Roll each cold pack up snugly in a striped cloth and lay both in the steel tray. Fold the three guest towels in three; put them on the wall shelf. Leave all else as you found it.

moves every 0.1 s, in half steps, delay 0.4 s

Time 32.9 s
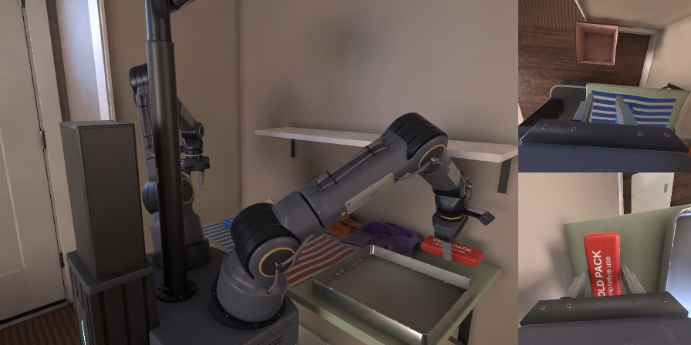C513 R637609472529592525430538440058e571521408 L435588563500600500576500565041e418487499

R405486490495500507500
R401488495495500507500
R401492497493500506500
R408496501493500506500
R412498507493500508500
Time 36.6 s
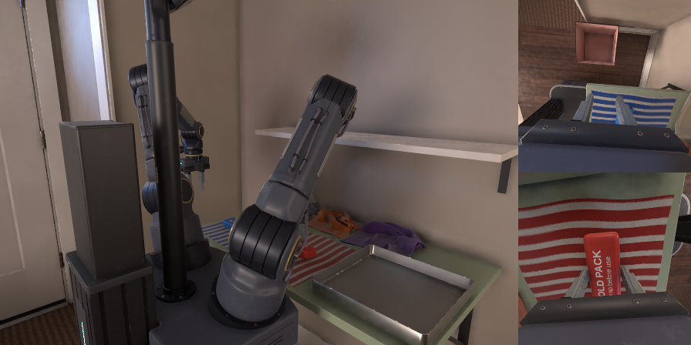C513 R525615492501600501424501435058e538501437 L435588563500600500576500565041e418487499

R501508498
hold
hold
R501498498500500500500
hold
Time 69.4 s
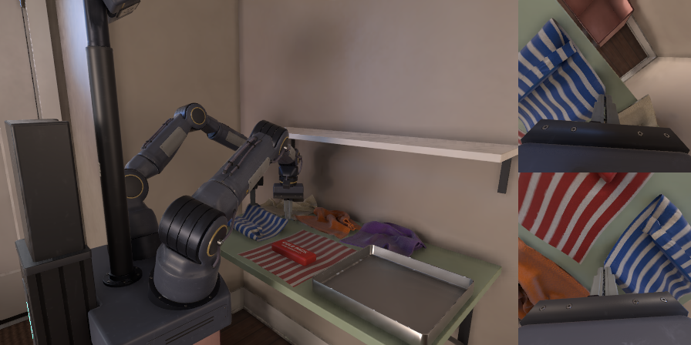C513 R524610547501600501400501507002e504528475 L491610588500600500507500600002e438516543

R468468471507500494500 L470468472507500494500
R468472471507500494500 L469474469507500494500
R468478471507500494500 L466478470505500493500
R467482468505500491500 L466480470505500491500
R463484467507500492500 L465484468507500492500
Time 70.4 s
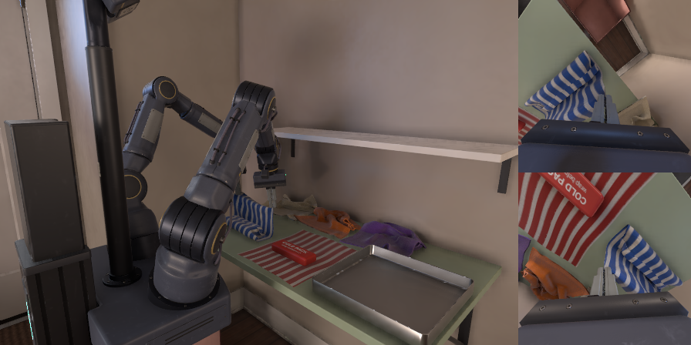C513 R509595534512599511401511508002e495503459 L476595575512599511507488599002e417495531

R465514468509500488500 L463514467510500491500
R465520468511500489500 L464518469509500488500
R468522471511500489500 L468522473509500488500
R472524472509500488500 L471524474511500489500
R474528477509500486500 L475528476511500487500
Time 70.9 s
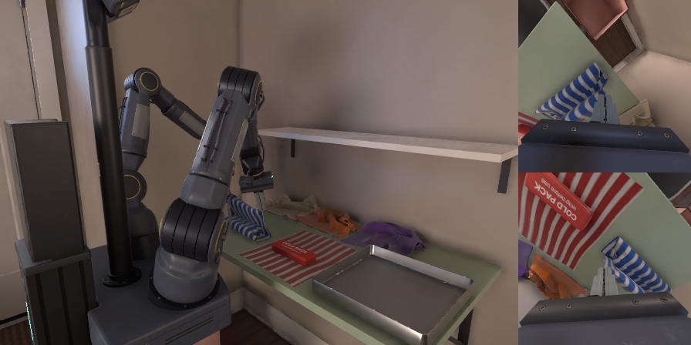C513 R500596526521596518402520509002e486495451 L466596567521596518506480598002e405489523

R476534478511500487500 L476534478511500487500
R479538481511500487500 L479540481511500487500
R483544483511500487500 L484544481511500487500
R490546488511500487500 L490542486511500487500
R497546492511500487500 L495540496513500488500
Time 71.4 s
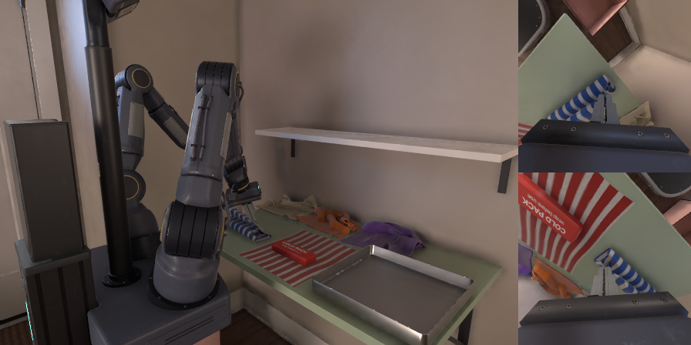C513 R492603519531591527405529511002e474491450 L458602561531591527503471596002e400487519

R501540498511500489500 L499538502511500489500
R502534501508500490500 L500536504510500491500
R502524501505500493500 L501526503507500494500
R504516501504500495500 L502516501
L503506499501500498500
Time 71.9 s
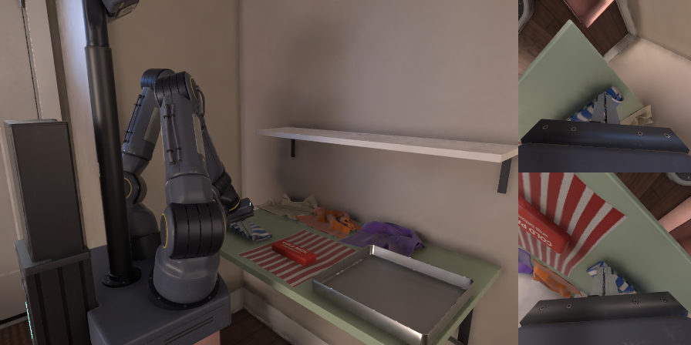C513 R489614516541584536409538515002e448497458 L456614558541584535499462592002e422489514

hold
hold
hold
hold
R499500497500500500520 L499498497500500500520
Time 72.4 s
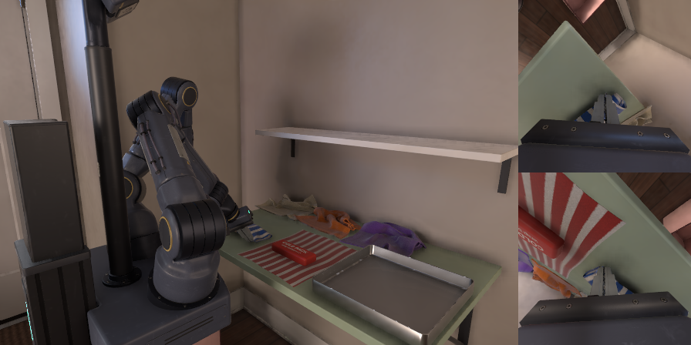C513 R490619517545581539411542516002e429509464 L456619559544581538498459591002e436496517

hold
hold
hold
L501498498
hold
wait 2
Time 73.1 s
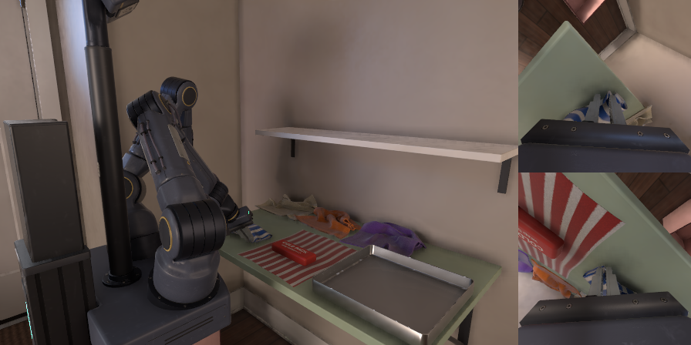C513 R490619517545581539411542516013e429509464 L456619559544581538498459591022e435496517

R498498495499500502500 L497498497
R495498492499500504500 L494498493499500502500
R490500486496500505500 L487500489496500505500
R486500482493500508503 L483500483495498509500
R480498480492500510500 L481498482492498510500
R482496478491500512505 L481496482492500510503
R485496484489498511500 L482496487489502511500
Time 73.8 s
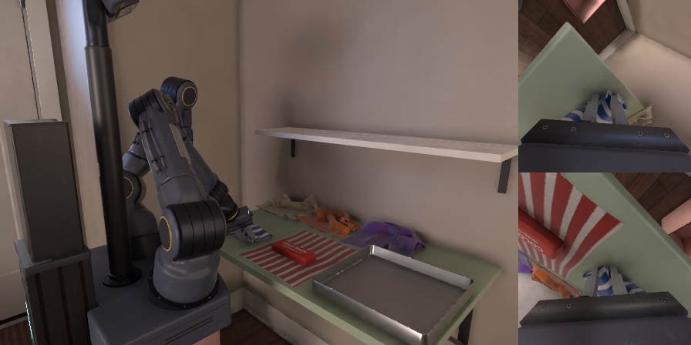C513 R489619517544582538410541516022e431507463 L455619558544582538498459591022e435495517

R491494490487496512511 L485496490491504514504
R493490495485492511500e623474486 L488492493490506515500
R495486496485488511506 L488490493490508515503
R493482497485488511500 L487486495490510515500
R493480497485488511505 L487482500492510516500
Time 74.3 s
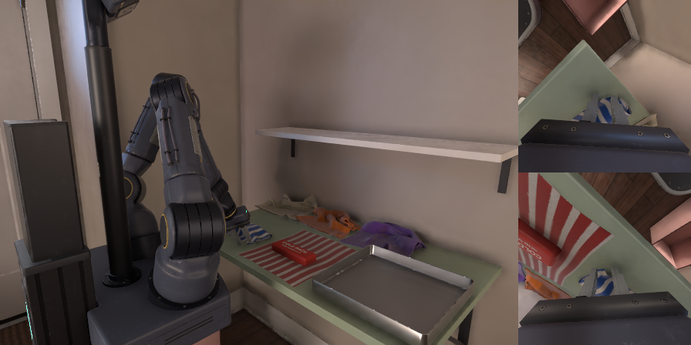C513 R485619512536588532407534512027e447499460 L451619555537587532501466594022e427492517

R493478497485486511500 L487478501491510518500
R493478497485486511506 L487478500491510518503
R493478497485488511500 L490478498490510515500
R492480499485486511507 L493480497490510515500
R495482502488484510500 L492480499491512514500
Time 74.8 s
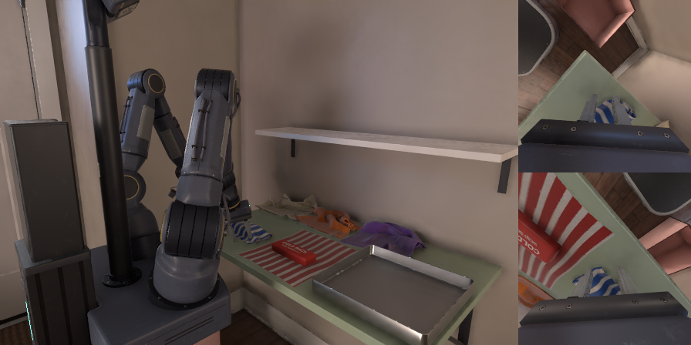C513 R483615512525594522403525499043e474494456 L448616554526594522512475596027e406489524

R495482507491480507508 L491482501494512511500
R495484513492480505500 L492482503495512507500
R494484517494478504508 L490482503495512507500
R496484522494478504500 L492480505495512507500
R498484527494478504507 L490480505497512507503
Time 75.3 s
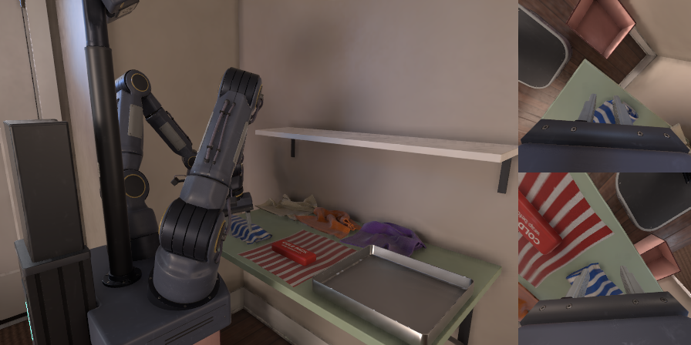C513 R482610512513599512402514484056e488496453 L445611555513598511524486596030e395490527

R499484532493480506500 L492480505497512507500
R499484536494478504508 L490480505495512507500
R498484540494478504500 L489480507495512507500
R500486540494480504506 L489482507495512507500
R500488539494482504500 L491482507496510505500
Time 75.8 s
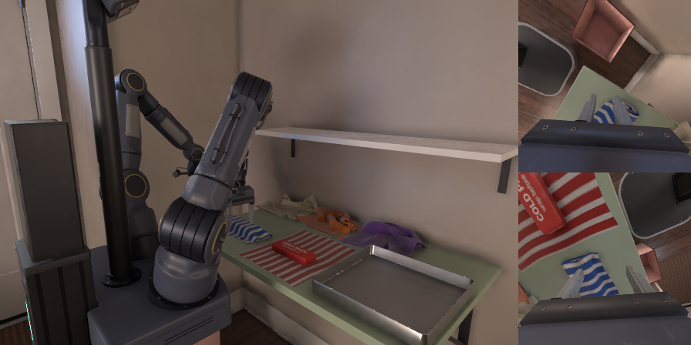C513 R481606518506600507407509464079e493499454 L442606556508599506535491593030e392490526

R500488534494482504500 L492484505496510505500
R499490525497488503500 L494488504
R501494515499492502500 L496492500499504504500
hold
R500498500
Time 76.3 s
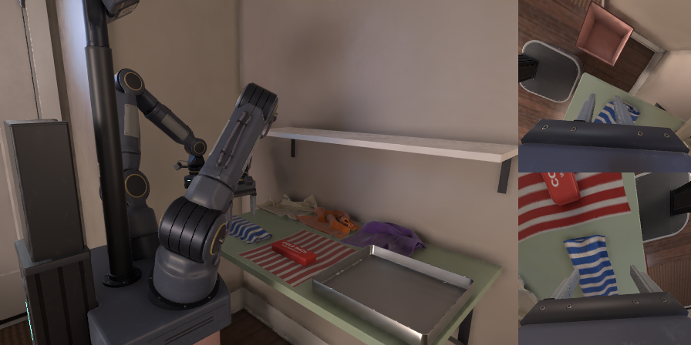C513 R481603528501600502415502447094e496505461 L440602558502600502545497589033e391490525

hold
hold
R500502504
R501506513500498500503
R502516529501496498500
R502522539501494498504
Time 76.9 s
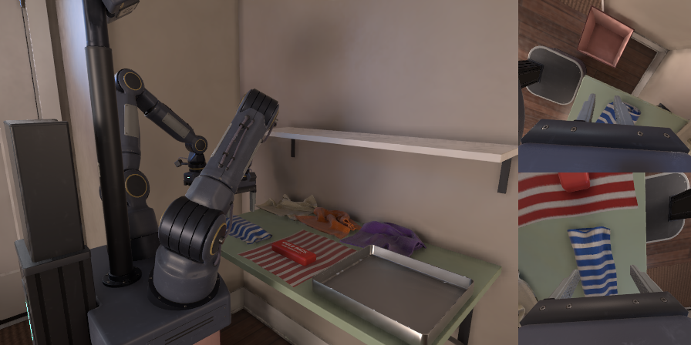C513 R480601532499600500419500441094e497508463 L439600559500600500549500587033e390490525

R502528546500492500500
R502530546500492500500
R502532535501492498500
R502528518501494498500
R502530507
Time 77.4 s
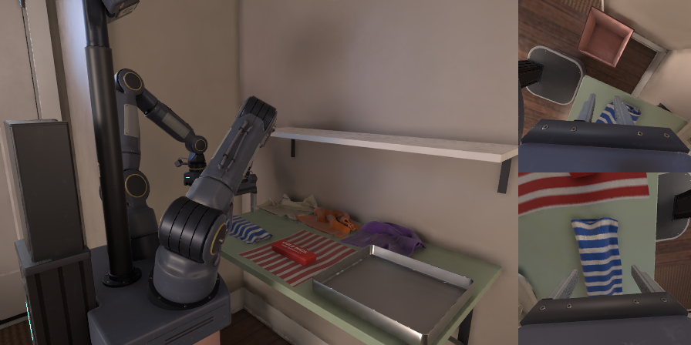C513 R481605539500600500421500439098e496512468 L439600559500600500549500587033e391490525

R501530503
R500528500
R500526500
R501526498
R501520498
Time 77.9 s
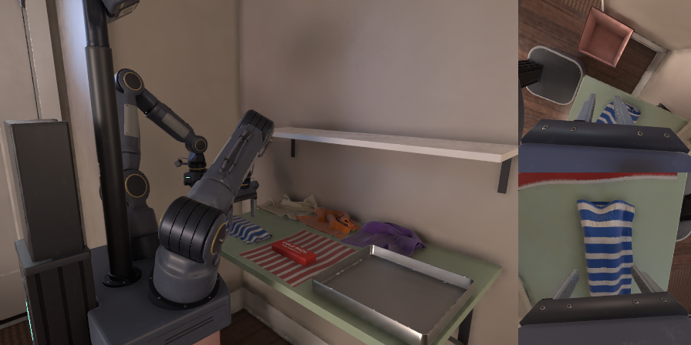C513 R481614546501600500424500435098e494521476 L439600559500600500549500587033e390490525

R501514498
R501508498
hold
hold
hold
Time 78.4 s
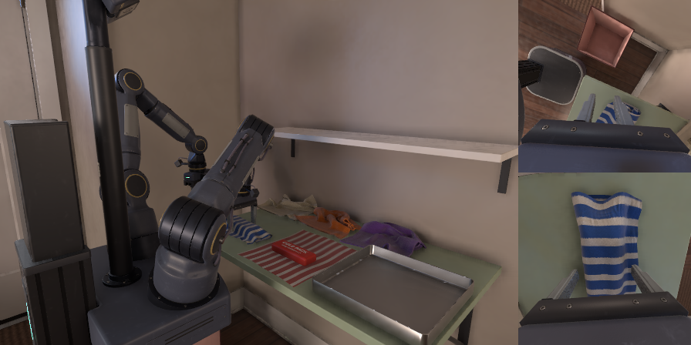C513 R482620546501600500424500435098e495525478 L439600559500600500549500587033e390490525

R499498497502500501494
hold
R499498497500500500500
hold
R499498497500500500497
R501498498
R501498498500500500494
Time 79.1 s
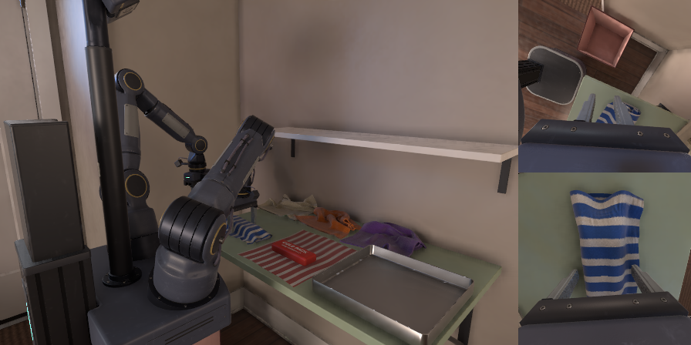C513 R482621547500600501424501435098e495525478 L439600559500600500549500587033e390490525

hold
R499498497500500500496
hold
R501498498500500500494
hold
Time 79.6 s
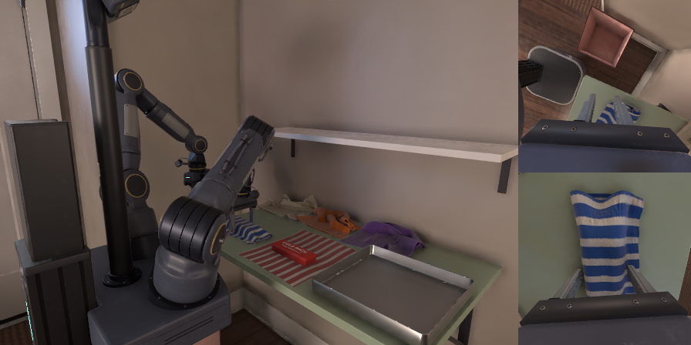C513 R482621547500600500424500435082e495525478 L439600559500600500549500587033e390490525

R499500497500500500496
R499498497
hold
hold
R501498498502500501494
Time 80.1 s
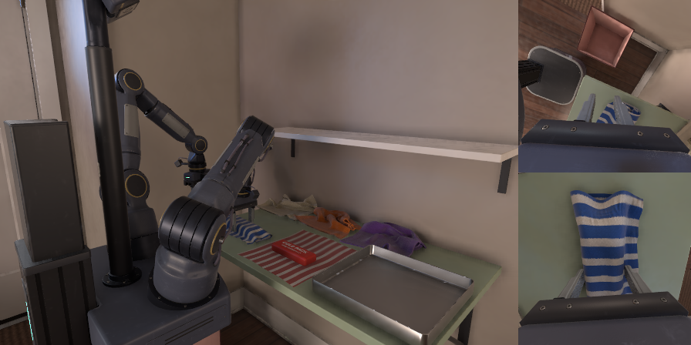C513 R482621547500600500424500435072e495525479 L439600559500600500549500587033e390490525

hold
R499498497500500500496
R499500497
hold
hold
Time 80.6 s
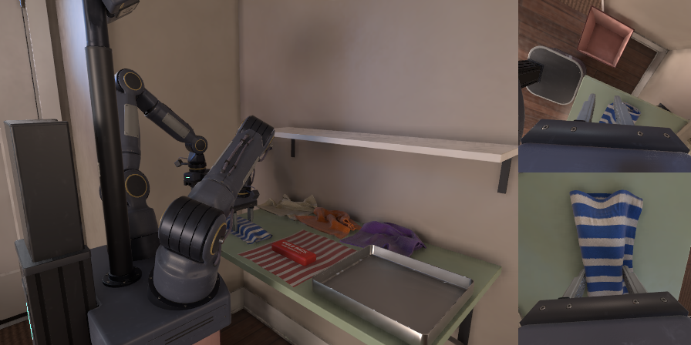C513 R482621547500600500424500435063e495525478 L439600559500600500549500587033e390490525

R501498498500500500494
hold
hold
hold
hold
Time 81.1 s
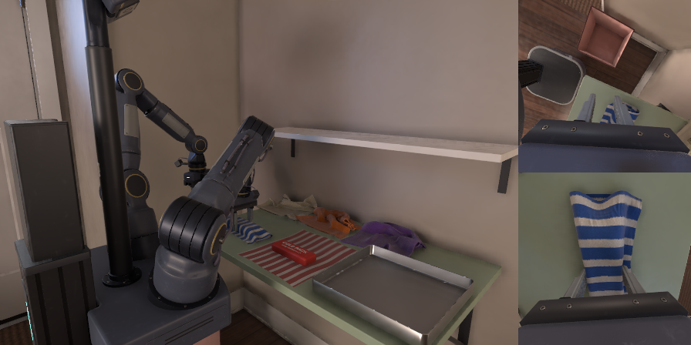C513 R482621547500600500424500435059e495525479 L439600559500600500549500587033e390490525

hold
R499492497
R500484496
R501472496
R504460495503498499500
R507454494 L501498498500502500500
R511454489 L501498498500504500500
R522458481503500499500 L501498496500508500500
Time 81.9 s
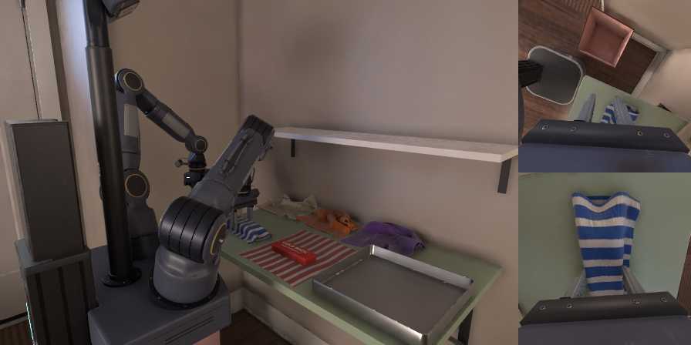C513 R482619546500600500424500435059e495525478 L439600559500600500549500587033e390490525

R535462468504500495500 L501498492502510501500
R552464458505500493500 L502498488502512501500
R561470451504500495500 L505498487500512500500
R572474444504500495500 L508500486500512500500
R573478442504500495500 L506500483500512500500
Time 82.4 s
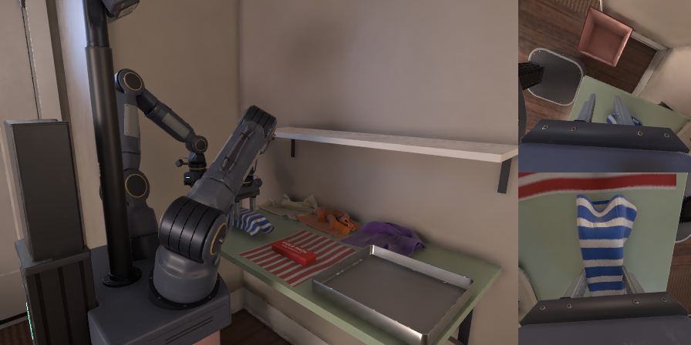C513 R485609544502600502425503434059e496518473 L439600559500600500552500585033e391490525

R571482443505500493500e535474441 L507498481500512500500
R565488446505500493500e531478446 L509498482500512500500
R565492447505500493500e524480447 L512498479500516500500
R564494449507502494500e518482451 L514498475500518500500
R564494449507502494500 L518500470500518500500
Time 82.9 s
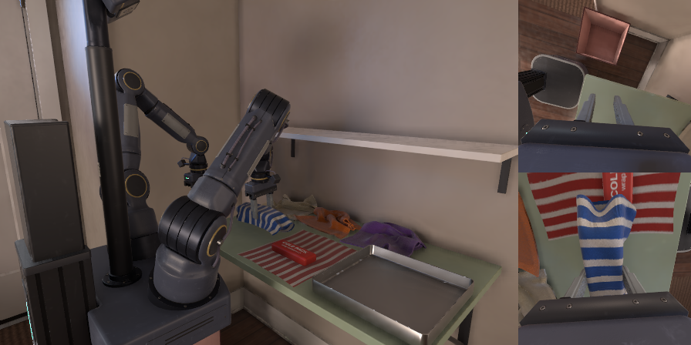C513 R503602531507600506425509435059e503508459 L441600556500600500561500579033e391490525

R564494449505500493500 L521500467501518498500
R565496447505500493500 L524500464501518498500
R565496447505500493500 L526500461500518500500
R567494446507500494500 L530502456500518500500
R567494446507500494500 L533502453500518500500
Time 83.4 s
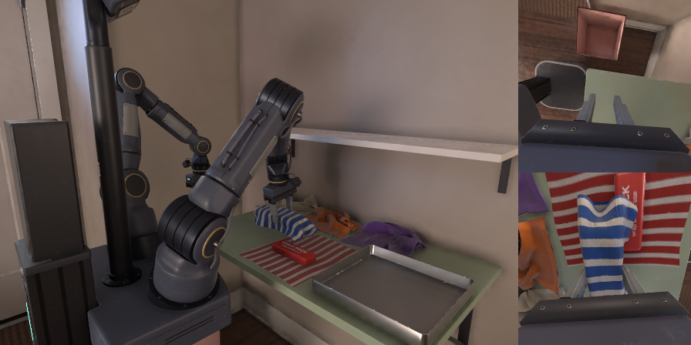C513 R520601517513599511425517436059e510503445 L445600550500600500572500569033e392489525

R565496447507500492500 L534500451500518500500
R565496447505500491500 L534502449500520500500
R564496449505500493500 L534502451500520500500
R567496448505500493500 L536504450500518500500
R567496448507500492500 L537502448500518500500
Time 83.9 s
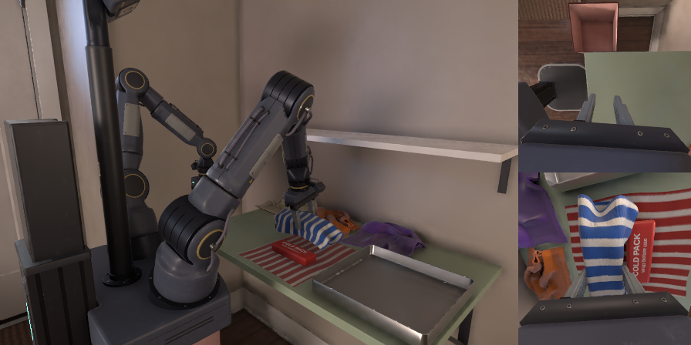C513 R537600504518597516427524437059e513500432 L452601539500600501583500556033e395490525

R563494451507500492500 L537502448500518500500
R562494449505500493500 L536504450498520499500
R561496452505500493500 L534504451498518499500
R558496454507502494500 L531504452500518500500
R560496454507502492500 L531504452501518498500
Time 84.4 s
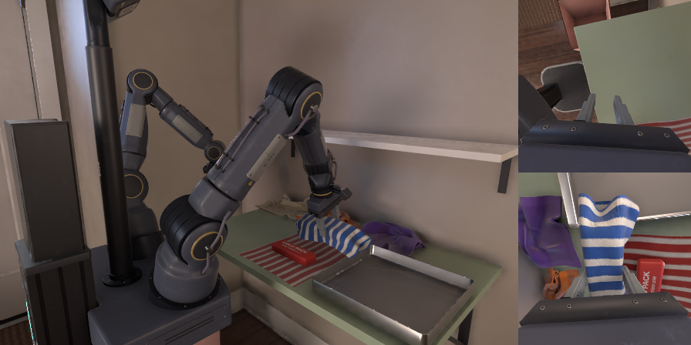C513 R555600491525595522429533438059e515499421 L462602526500600501591500541033e403490527

R557494455505500491500 L530504456501518498500
R554496458505500491500 L527504461500520500500
R551496461507500494500 L524504464500518500500
R549498461507500494500 L521506467500516500500
R548500463505500491500 L518508468498516499500
